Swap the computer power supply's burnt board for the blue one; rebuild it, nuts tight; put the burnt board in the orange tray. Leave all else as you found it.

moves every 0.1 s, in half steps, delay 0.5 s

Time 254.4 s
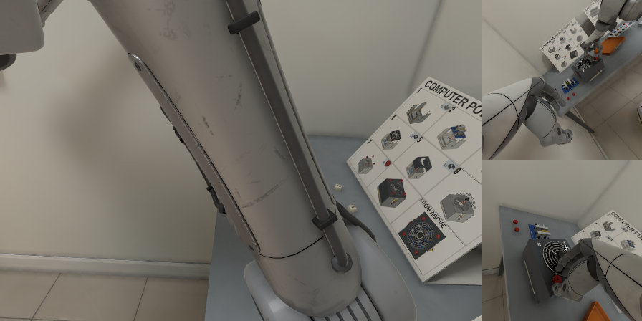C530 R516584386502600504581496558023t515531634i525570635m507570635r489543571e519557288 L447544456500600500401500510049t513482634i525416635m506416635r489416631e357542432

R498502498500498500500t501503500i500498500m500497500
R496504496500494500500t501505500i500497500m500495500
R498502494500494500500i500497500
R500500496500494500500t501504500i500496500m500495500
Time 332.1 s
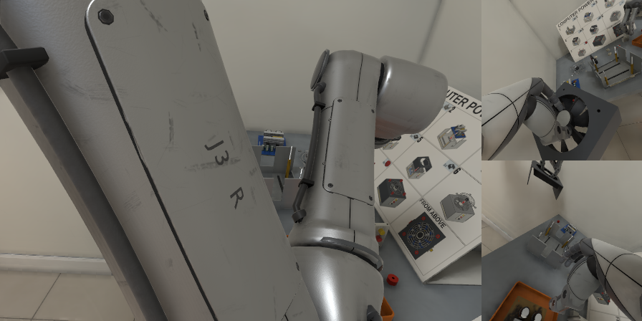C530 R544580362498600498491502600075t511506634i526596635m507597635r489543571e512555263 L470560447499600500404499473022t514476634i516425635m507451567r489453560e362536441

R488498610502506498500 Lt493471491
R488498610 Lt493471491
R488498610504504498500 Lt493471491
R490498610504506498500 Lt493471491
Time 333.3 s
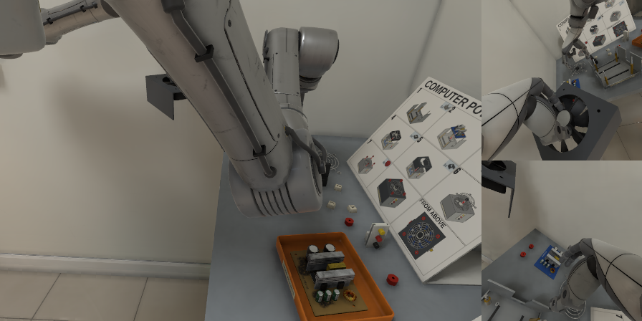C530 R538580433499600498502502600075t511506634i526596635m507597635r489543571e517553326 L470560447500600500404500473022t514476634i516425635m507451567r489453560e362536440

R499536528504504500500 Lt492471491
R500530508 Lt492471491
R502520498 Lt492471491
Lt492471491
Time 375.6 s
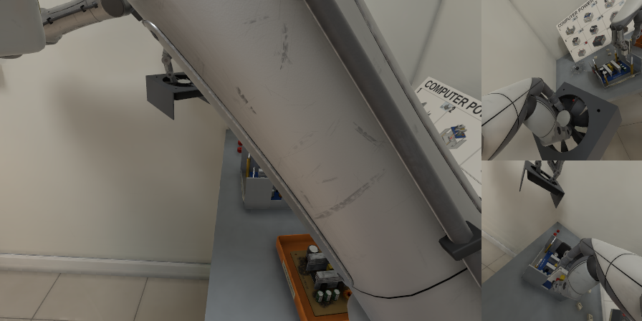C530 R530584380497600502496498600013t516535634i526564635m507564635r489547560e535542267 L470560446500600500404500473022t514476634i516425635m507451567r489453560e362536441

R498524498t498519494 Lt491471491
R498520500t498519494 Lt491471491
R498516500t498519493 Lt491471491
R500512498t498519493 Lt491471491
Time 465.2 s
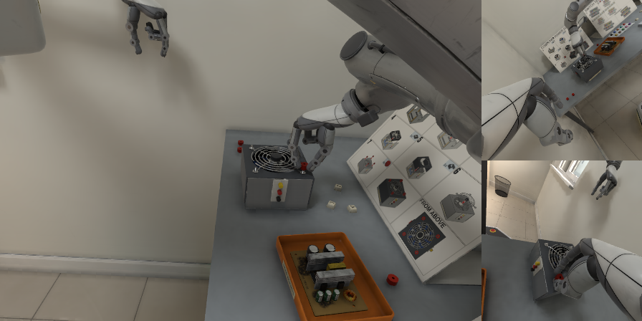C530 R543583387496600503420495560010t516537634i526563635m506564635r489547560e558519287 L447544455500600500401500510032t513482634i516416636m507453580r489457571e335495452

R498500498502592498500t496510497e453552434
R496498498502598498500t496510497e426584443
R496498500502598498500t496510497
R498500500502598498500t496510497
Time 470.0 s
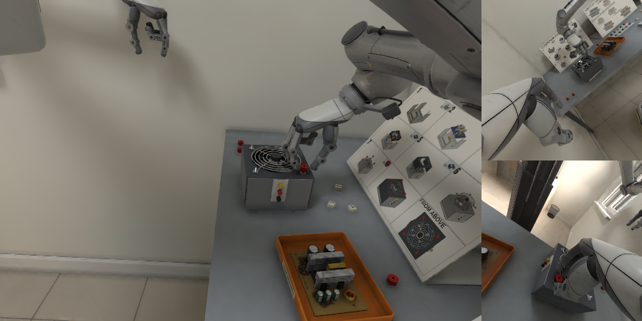C530 R543584387496600501400496497023t515531634i526570635m506570635r489543571e561512308 L447544455500600500401500510032t513482634i516416636m507453580r489457571e335495452

hold
hold
R500502498500502500500t500501500i500498500m500499500
R500506498500504500500t501504500i500495500m500495500
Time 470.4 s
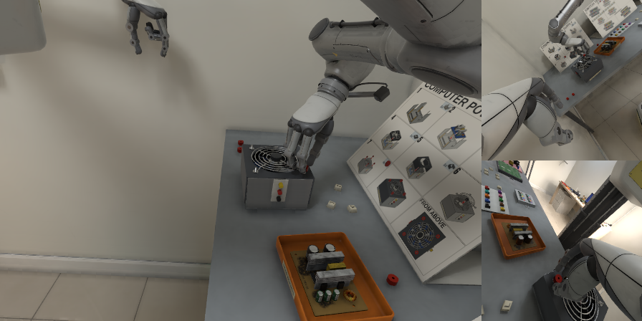C530 R543584387496600498426496433023t515531634i526570635m506570635r489544571e559509326 L447544455500600500401500510032t513482634i516416636m507453580r489457571e334495452

R498504498500506498500
R498500498500506498500t501504500i500495500m500495500
R500498496500510500500t500499500i500495500m500495500
R500498496502516502500t500501500i499499500m500499500
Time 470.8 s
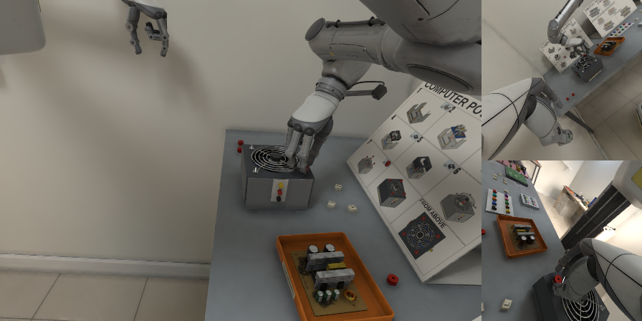C530 R543583387496600497428495431023t515531634i526570635m506570635r489544571e558509327 L447544455500600500401500510032t513482634i516416636m507453580r489457571e334495451

R500498498502536500500t500506498i499498499m500499499r500500498e507500478
R500498498500558500500t501511497i499497498m500498498r500500497
R500500496500584500500t501509497r500500497
R500500496502602500500t500509498r500500497
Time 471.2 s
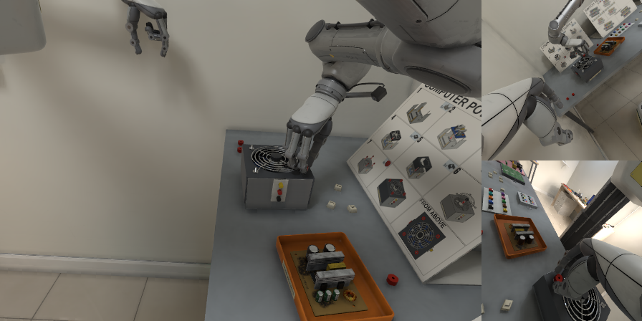C530 R543584387497600497425496434015t516534634i526565635m506565635r489544571e558510327 L447544455500600500401500510032t513482634i516416636m507453580r489457571e334495451

R500498494502610500500t500508498i499496499m500498499r500500497e514506392
R498498494502612502500t500509498i499495499m500497499r500500497
R498498496502612502500t500509498r500500497
R498500496504612500500t500509497r500501497
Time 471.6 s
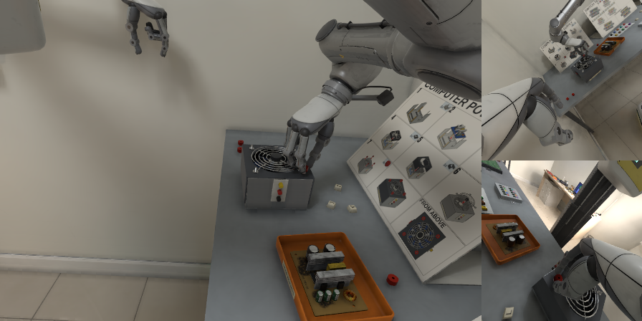C530 R543584387496600497411496454012t516536634i526563635m506563634r489544570e560510321 L447544455500600500401500510032t513482634i516416636m507453580r489457571e334495451

R498500496504610498500t500509497i499494498m500497499r500501497
R496500496504608500500t500509497m500496499r500501497
R494500498504608500500t500509498e437586423
R494498500504608500500t500509498r500501498
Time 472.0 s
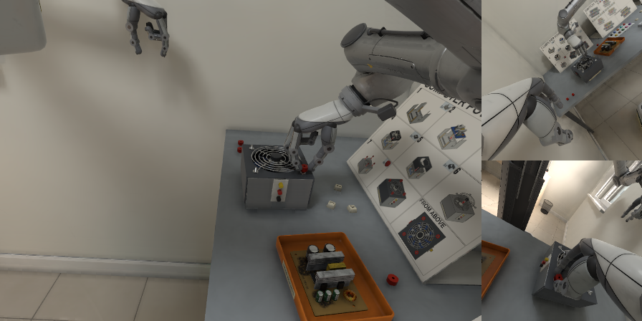C530 R543585387497600500404497528010t516536634i526563635m507562634r489544566e563511301 L447544455500600500401500510032t513482634i516416636m507453580r489457571e334495451

R494498500504612498500t500510497
R496498498504614496500t500511497r499502499
R496498500502614496500t500511497
R498500500500614498500t500510497
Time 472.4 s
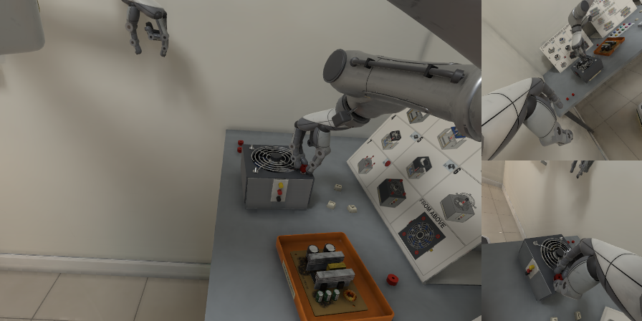C530 R543585387498600502452498588010t516537633i526563635m507562634r489545562e559515280 L447544455500600500401500510032t513482634i516416636m507453580r489457571e334495451

R498498500500614498500t500510497
R498498500498612496500t500511497
R498498500498594496500t500511497
R498498500498572496500t500511497e444524586
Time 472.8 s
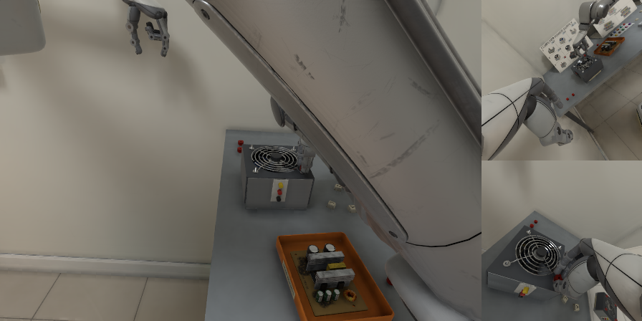C530 R543584387500600504529497596010t516536634i526562635m507561634r489546560e538540273 L447544455500600500401500510032t513482634i516416636m507453580r489457571e335495452

R498498500498542498500t500511497
R498498500498518498500t500510497
Rt500510497
Rt500510497
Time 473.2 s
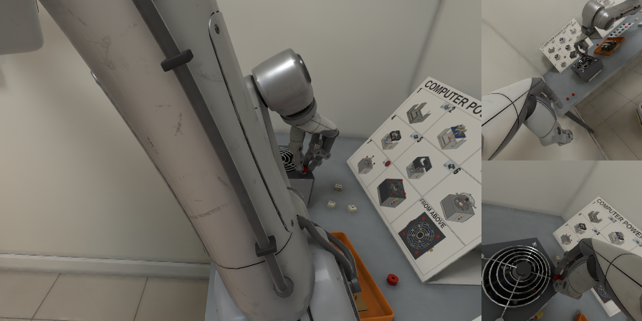C530 R543584387502600503589497546010t516536634i526562635m507561634r488547560e513560289 L447544455500600500401500510032t513482634i516416636m507453580r489457571e335496452

R500498498500498500500t500508498i499496499m500498499
R500496498500486500500t500503499i500498499m500499499
R500492498500468500500t500499500i500501500m500501500
R500492498500434500500e557476434
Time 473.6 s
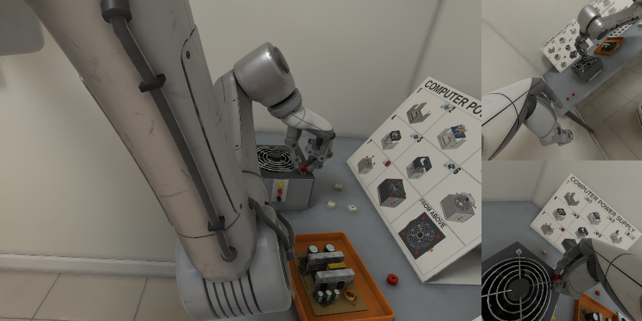C530 R543584387504600501599496512010t516536634i526562635m507561635r488547560e505563300 L447544455500600500401500510032t513482634i516416636m507453580r489457571e335496452

R502494498500404500500t500499500m500501500e588456403
R502498496500388500500t500499500i500501500m500501500
R500500494502386502500t500497500i500503500m500503500
R500498496502384504500t499495500i500506500m500506500r500499503
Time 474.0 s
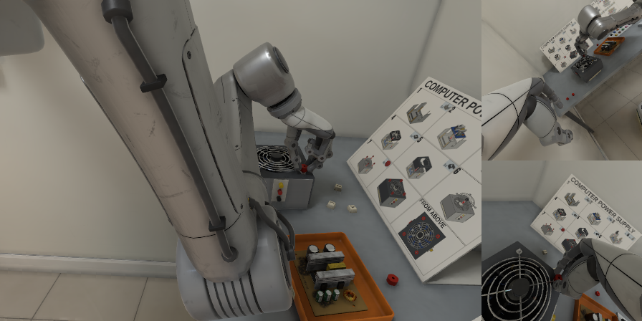C530 R543584387504600501599496516010t516536634i526563635m507562635r488547560e506563299 L447544455500600500401500510032t513482634i516416636m507453580r489457571e335496452

R500498498502384504500t499496500m500506500r500499505e638368454
R500496498502386504500t500499500m500505501r500499506
R502496496502390504500r500499506
R506496496502392504500r501499505e598364554
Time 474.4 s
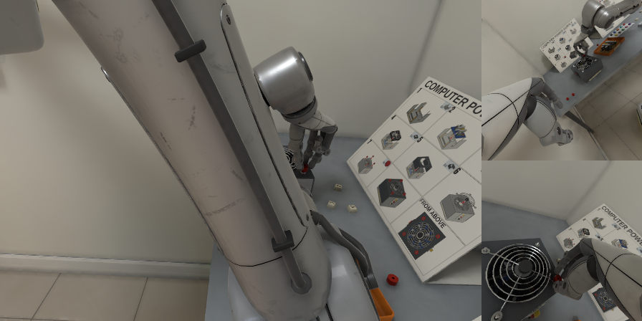C530 R543584387504600502572496570013t516535634i526564635m507563635r488547560e521555283 L447544455500600500401500510032t513482634i516416636m507453580r489457571e335496452

R506496496500396504500r501498504
R504494498500394504500r501498503
R500492500500388504500r500499502
R496492502500384504500
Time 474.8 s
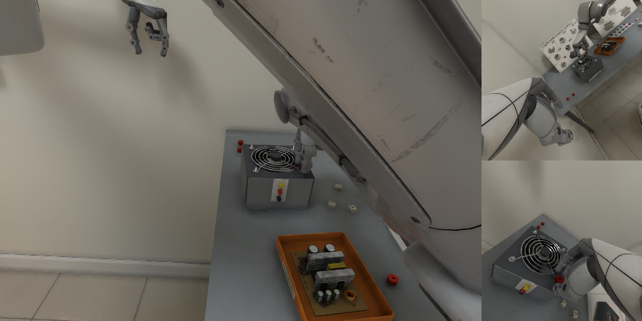C530 R542584387501600503497497600023t515530634i526569635m507569635r488546565e548531273 L447544455500600500401500510032t513482634i516416636m507453580r489457571e335496452

R496494502498384504500
R496496502496384502500
R498496500496384500500
R498496500496384498500
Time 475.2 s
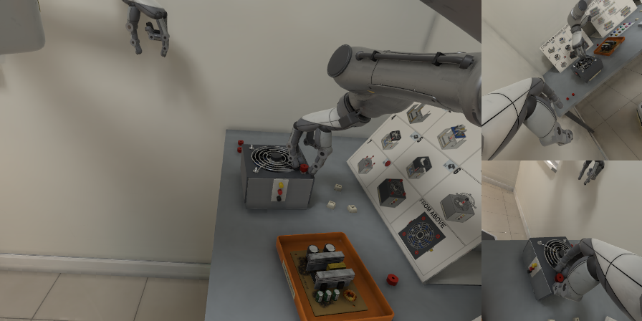C530 R544584387499600503429497570023t515531634i526570635m507570635r489544570e563509286 L447544455500600500401500510032t513482634i516416636m507453580r489457571e335495452

R498496500496384498500
R498496500498412498500e481490577
R500498500498458498500
hold
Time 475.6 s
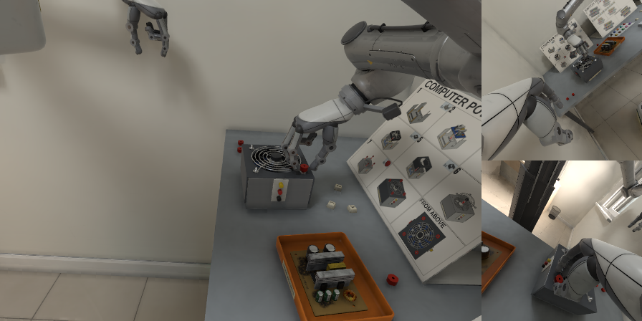C530 R543584387495600501400496495023t515531634i526570635m507570635r489544571e563508309 L447544455500600500401500510032t513482634i516416636m507453580r489457571e335495452

hold
R500498496498500500500
hold
Rt500502500i499499500m500498500
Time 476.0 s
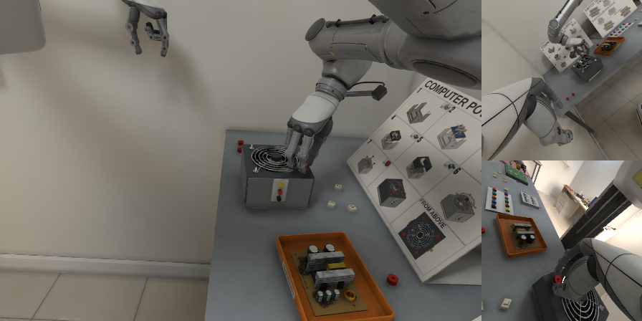C530 R543584387496600498431496427023t515531634i526570635m507570635r489544571e559507328 L447544455500600500401500510032t513482634i516416636m507453580r489457571e334495451

R500502498500502500500t501505500i499496500m500495500
R502504498500504500500m500495500
R502502498500506500500t501504500i500496500m500495500
R500500498500506500500t500499500i500496500m500495500
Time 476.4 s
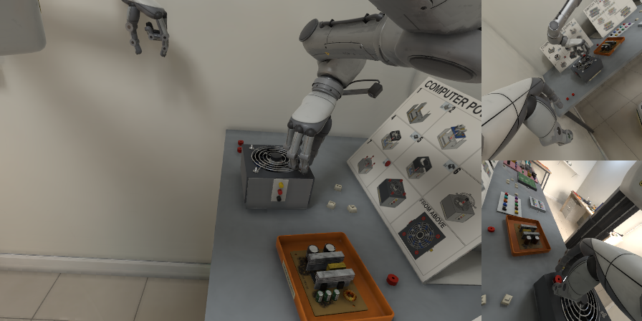C530 R543584387497600497435495424023t515531634i526570635m507570635r489544571e559507329 L447544455500600500401500510032t513482634i516416636m507453580r489457571e334495451

R500500498502508500500i500496500m500495500
R500498496502518500500t500501499i501500500m500499499
R500498496500538500500t501507498i500499499m500498498r500500499
R500500496500562500500t501511498i499498499m500496498r500500497
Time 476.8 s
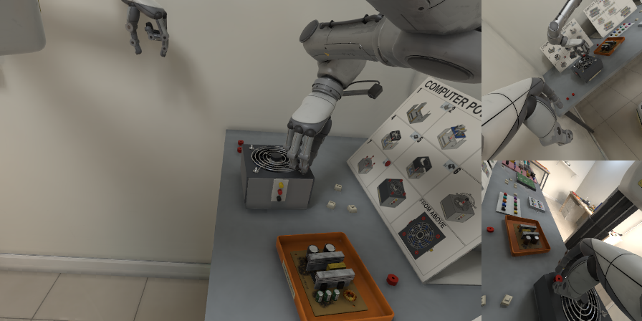C530 R543584387497600496434495425017t516534634i525567635m507566636r489544571e558507330 L447544455500600500401500510032t513482634i516416636m507453580r489457571e334495451

R500500498500588500500t501508498m500496498
R500498494502606500500t500508498r500500497e520506409
R500498494502614500500t500509498i499496499r500500497
R500498494502616502500t500510497m500496498r500500497
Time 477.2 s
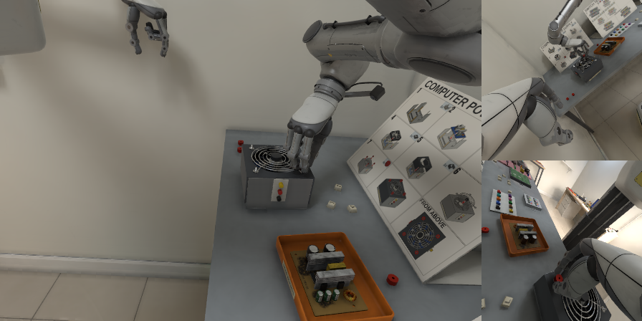C530 R543584387497600497428495430013t516534634i526563635m507563636r489544571e559507328 L447544455500600500401500510032t513482634i516416636m507453580r489457571e334495452

R500500496502616502500t500510497i499495498r500500497
R500500496502614500500t500510497r500501497
R500500496504610500500t500509497r500501497
R498500496504608500500t500509497r500501497e466548403
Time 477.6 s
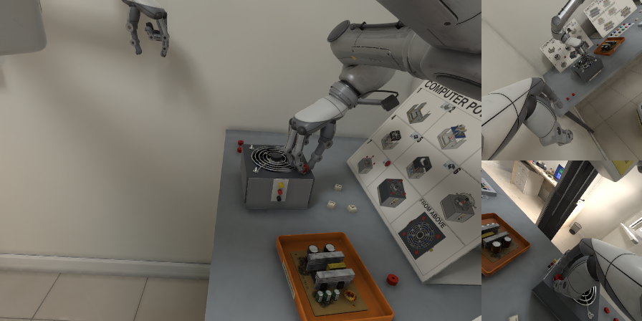C530 R543584387497600498402496481011t516536634i525564635m507562635r489544568e562509315 L447544455500600500401500510032t513482634i516416636m507453580r489457571e334495451

R496498498504606500500t500509497r500501497e437592413
R494498500504608498500t500509497
R496498500504612498500t500509498r500501499
R496498500504614496500t500510498r500501499
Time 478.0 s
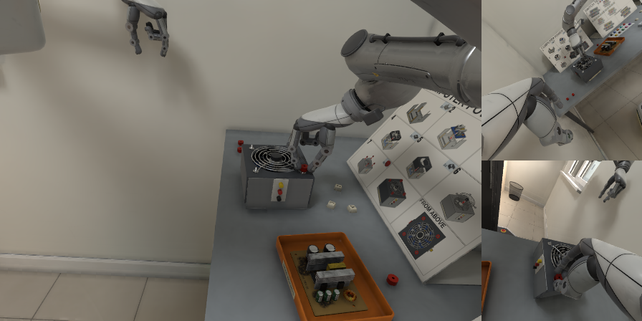C530 R544585387497600500420497559010t516537634i525564635m507563635r489544565e563510291 L447544455500600500401500510032t513482634i516416636m507453580r489457571e334495451

R498498500502616496500t500510497m499497499
R498498500500618496500t500510497
R498498500500618496500t500510496
R498498500500616496500t499510497m500497499
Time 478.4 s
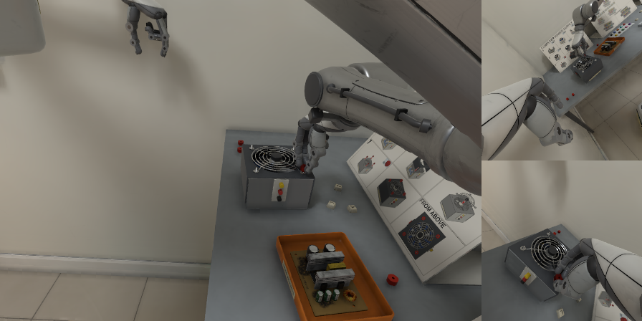C530 R544585387498600502483498599010t516537634i525564635m507562635r489545561e552525274 L447544455500600500401500510032t513482634i516416636m507453580r489457571e335495452

R498498500498600498500t499510497
R498498500498576498500t499510497
R498498498498546498500t499510497e470508555
Rt499510497m500498499
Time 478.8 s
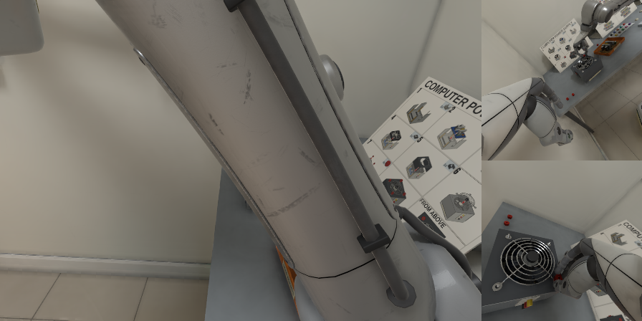C530 R543584387501600503561497579010t516537634i525564635m506562634r489546560e526551278 L447544455500600500401500510032t513482634i516416636m507453580r489457571e335496452

R500498498498504498500t499508498i500496499m500499500
Rt498506498
Rt499505498i500497499
R500496498500488500500t499502500i499499500m500499500
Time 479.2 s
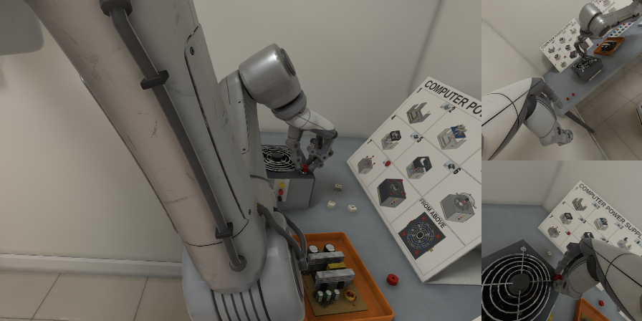C530 R543584387503600502598497521010t516537634i525564635m506562635r489546560e506563298 L447544455500600500401500510032t513482634i516416636m507453580r489457571e335496452

R500492498500470500500t500501500i499500500m500500499
R502492498500438500500t500499500i499501500
R502496496500408500500m500501500e582462405
R500498496502390500500t500499500i500502500m500502500
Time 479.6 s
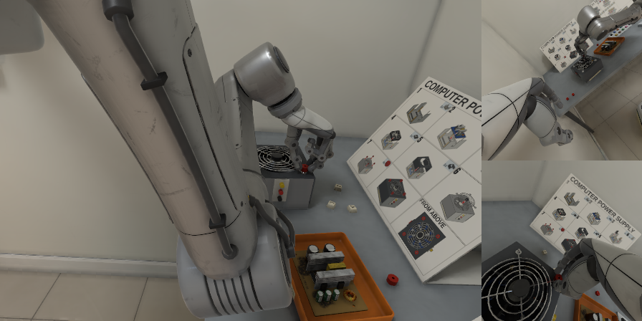C530 R543584387504600501599496513010t516537634i526564635m506562635r489546560e505563300 L447544455500600500401500510032t513482634i516416636m507453580r489457571e335495452

R500498496502384502500t500498500i500503500m500503500
R500498496502384504500t499496500i500503500m500504500
R500498496502384504500t500497500
R500498498502386504500i501502500m500504500r500498504
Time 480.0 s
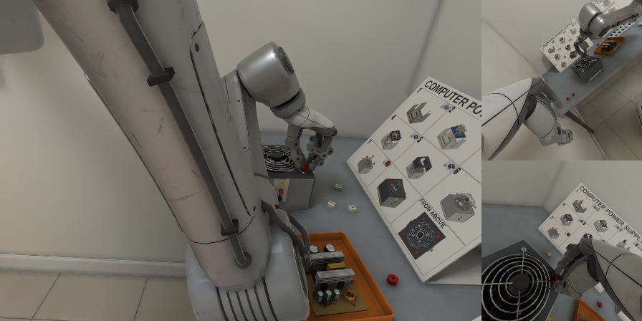C530 R543584388504600501594496535012t516536634i525564635m506562635r489546560e510561294 L447544455500600500401500510032t513482634i516416636m507453580r489457571e335495452

R502496498502388504500i501502500m500503500r500497507
R506494496502392504500r500497507
R508494496500396504500r500499506e575392573
R504494498500396504500r500500505
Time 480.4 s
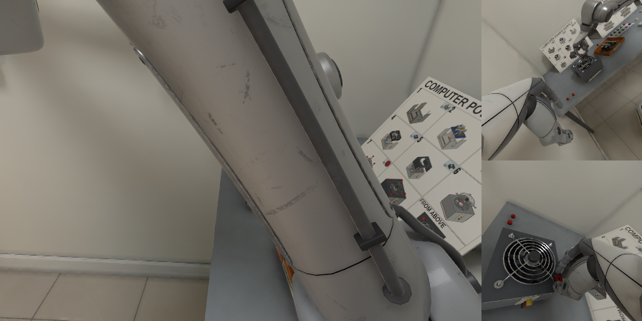C530 R543584387503600502539497592017t516533634i525567635m506565635r489546560e533546275 L447544455500600500401500510032t513482634i516416636m507453580r489457571e335495452

R498494500500390504500
R496492502500384504500
R496494502498382504500
R496494502496384502500
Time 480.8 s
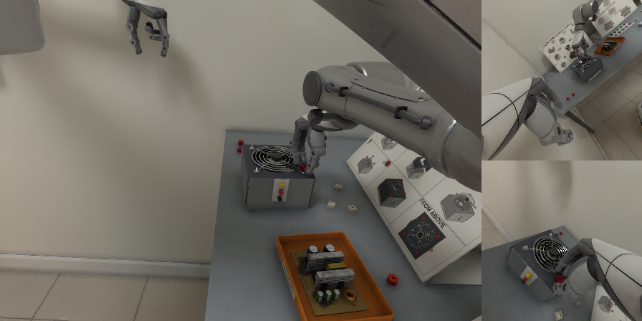C530 R543584387500600503460497592022t515532634i526569635m506569635r489543566e558517278 L447544455500600500401500510032t513482634i516416636m507453580r489457571e335495452

R496496502496384500500
R496496500496384500500i500501500e477492621
R498498500496384500500e476484609
R500496500496408498500e481480583
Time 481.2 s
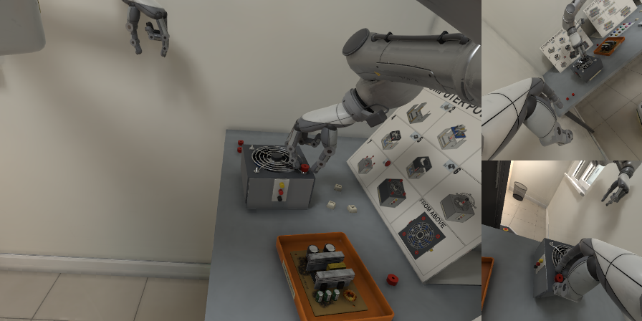C530 R544584387497600503407497538022t515532634i526569635m506569635r489543571e564509296 L447544455500600500401500510032t513482634i516416636m507453580r489457571e335495452

R500496500498452498500
hold
R500500496
hold
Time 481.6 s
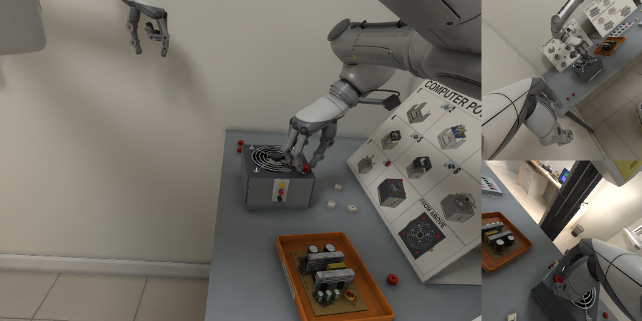C530 R543584387496600499410496457022t515532634i526570635m506569635r489543571e561508320 L447544455500600500401500510032t513482634i516416636m507453580r489457571e334495452

hold
R500500498498502500500t500501500
R498502498500504500500t501504500i500496500m501496500
R498502498500506500500
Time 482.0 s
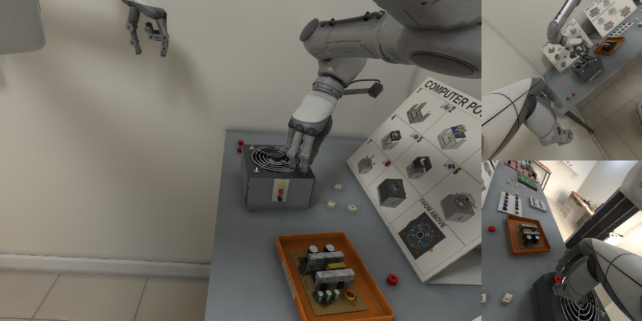C530 R543584387497600497435496424023t515532634i526570635m506569635r489543571e559506330 L447544455500600500401500510032t513482634i516416636m507453580r489457571e334495451

R500500496500506500500t501504500
R500500496500508500500t500499500i500496500m500496500
R500500496500516500500i500496500m500496500
R500498496500536500500m500496501e507498482
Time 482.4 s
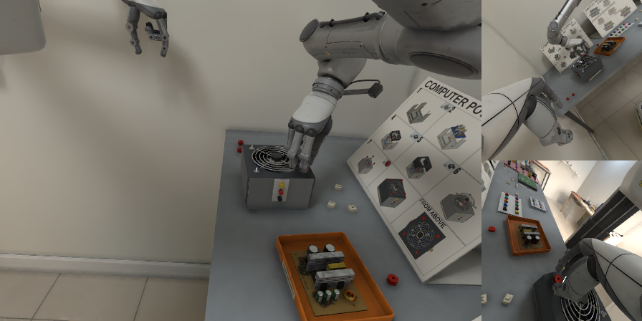C530 R543584387497600496435495424022t515532634i526570635m506569635r489543571e559506330 L447544455500600500401500510032t513482634i516416636m507453580r489457571e334495451

R500498496500560500500t500501500i499500500m500501500
R500498496502586500500t501506499i499499500m500499499r500500499
R500500496502604500500t501511498i499497499m499497498r500500497
R502500494502612500500t501513496i500496498m499495498e520504395
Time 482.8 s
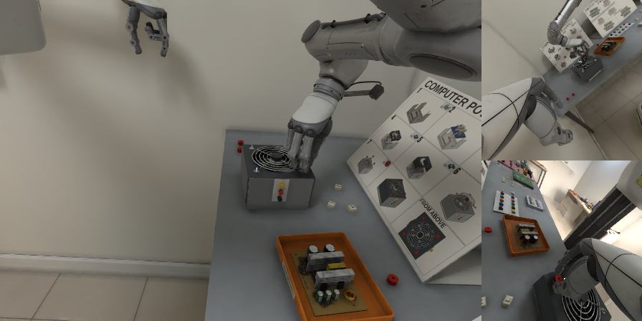C530 R543584387497600496431495428016t516534634i526566635m507565635r489543571e559506329 L447544455500600500401500510032t513482634i516416636m507453580r489457571e334495451

R500498494502614502500t501511497r500500497
R498498494502616502500t501511497i499496499r500500497
R498498494502616500500t500510498i499495499m500496499r500500497
R498498496504610500500t500509498i499494499r500500497
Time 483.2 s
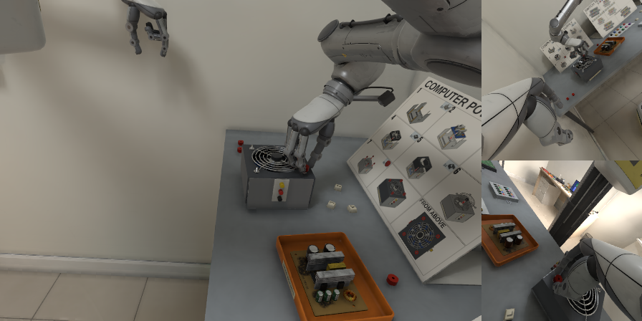C530 R543584387497600498408496461014t516533634i525564635m507563635r489543571e561507321 L447544455500600500401500510032t513482634i516416636m507453580r489457571e334495451

R496498496504604500500t500509498i499493498r500501497e472540405
R494500498504600500500t500508497m500496498r500501497e445584414
R494500498504602500500t500509497r500501497
R494498498504606498500t500510497r500501498
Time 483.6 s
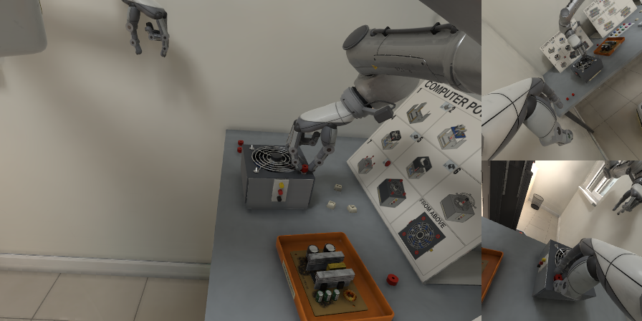C530 R544585387496600500408497540010t516537634i526563635m506561634r489543567e564507298 L447544455500600500401500510032t513482634i516416636m507453580r489457571e334495452

R496498500504612496500t500510497i499495498m500497499r500501498
R496498500502616496500t500510497r500502499
R498498500502618496500t500510497
R498498500500618496500t500510497
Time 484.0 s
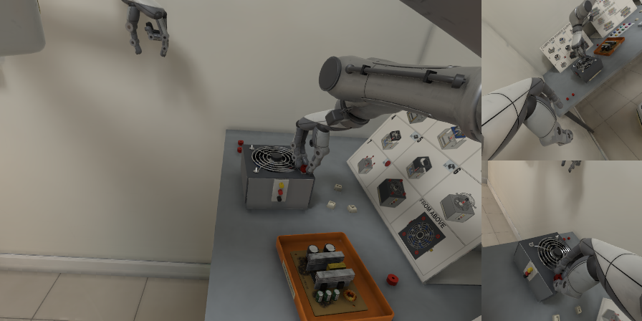C530 R544585387498600502461498592010t516537634i526563635m506561635r489544563e559514279 L447544455500600500401500510032t513482634i516416636m507453580r489457571e334495452

R498498500500618496500t500510497
R498498502498606498500t500510497
R498498500498584498500t500510497e430534597
R498498500498554496500t500511497
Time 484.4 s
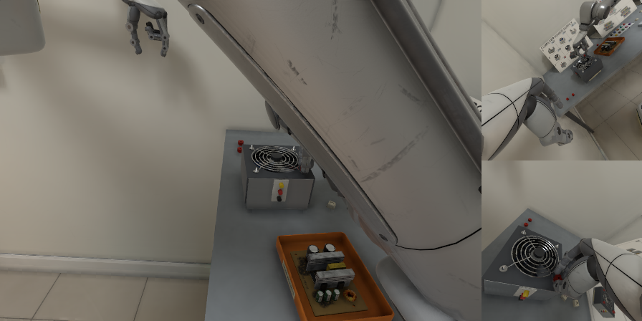C530 R543584387500600503537497593010t516536634i526563635m506561634r489546561e537542274 L447544455500600500401500510032t513482634i516416636m507453580r489457571e335495452

R498498500498526496500t500510497
Rt500510497
Rt500510497
R500498498500500500500t500510497
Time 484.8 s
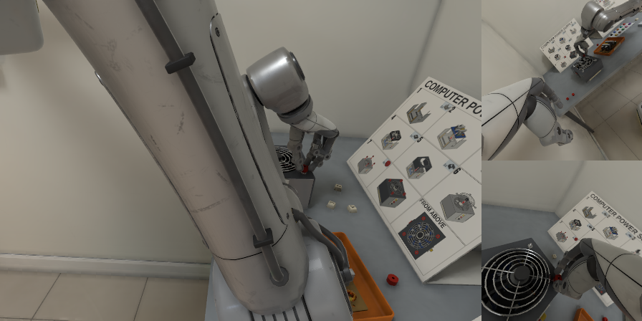C530 R544584387503600503593497537010t516536634i526562635m506560634r489547561e513560292 L447544455500600500401500510032t513482634i516416636m507453580r489457571e335496452

R500496498500492500500t500505498i499497499m500499499
R500492498500476500500t500499500i500499500m500499500
R500492498500450500500i500501500m500501500
R500494498500416500500t500499500e575464415
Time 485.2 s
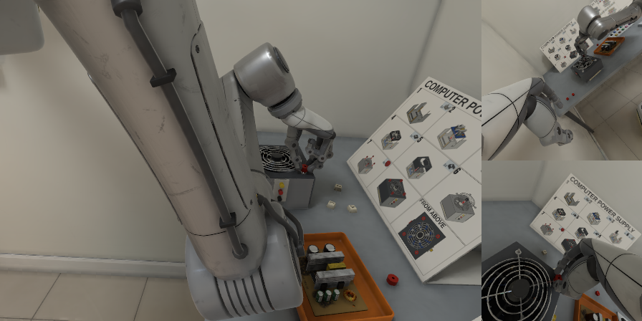C530 R543584387505600501599495513009t516536634i526563635m506561635r489547561e507562300 L447544455500600500401500510032t513482634i516416636m507453580r489457571e335496452

R500498496500394502500t500499500i500502500m500502500
R502498494502384502500t500498500i500502500m500502500
R500498496502384502500t499496500i500505500m500505500e621396417
R500498498502384502500t500497500m500505500
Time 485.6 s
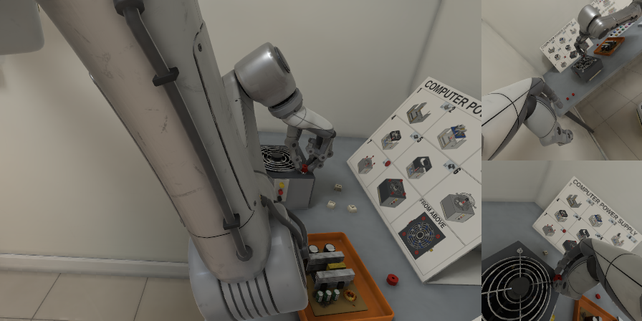C530 R543584387505600501598495520010t516536634i526563635m506561635r489547561e509562298 L447544455500600500401500510032t513482634i516416636m507453580r489457571e335496452

R500498498502386504500m500506500r500498504
R502498496502388506500i500502500r500499506
R504496496502392506500r500499506e606352546
R506494496500398504500m500501501r500499506
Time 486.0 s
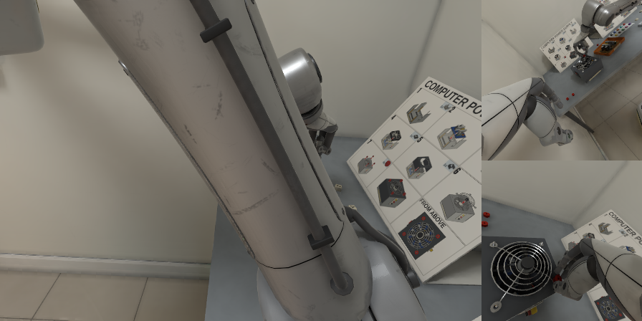C530 R543584387504600502563496578013t516534634i526564635m506563635r489547561e527551280 L447544455500600500401500510032t513482634i516416636m507453580r489457571e335496452

R504494498500400504500r500498505
R502494500500394504500
R498492502500386504500
R496492502498384504500r500500501
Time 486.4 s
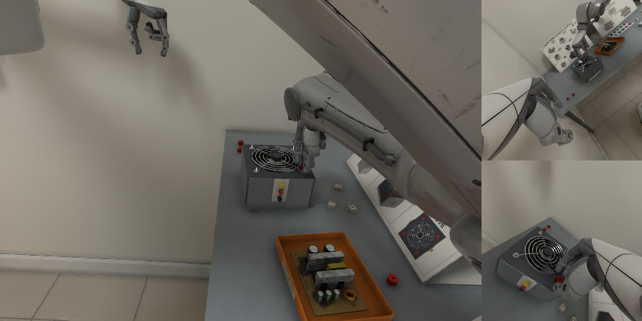C530 R543584387501600503485497599021t515532634i526569635m506569635r489545564e553524274 L447544455500600500401500510032t513482634i516416636m507453580r489457571e335496452

R496494502498384502500
R498496500498384500500
R498498500496384500500
R498498500496384498500
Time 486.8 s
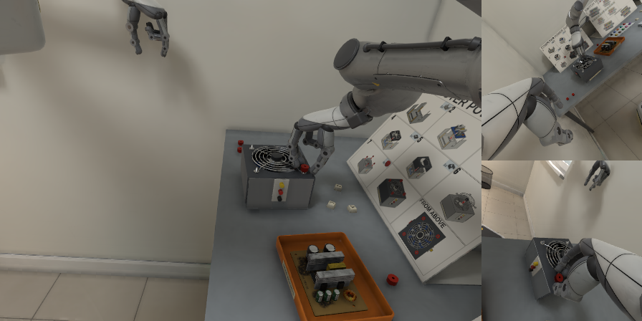C530 R544584387498600503422497562023t515531634i526570635m506570636r489543570e564506290 L447544455500600500401500510032t513482634i516416636m507453580r489457571e335495452

R498498500496394498500e474490595
R498496498496434498500
R500496498
hold
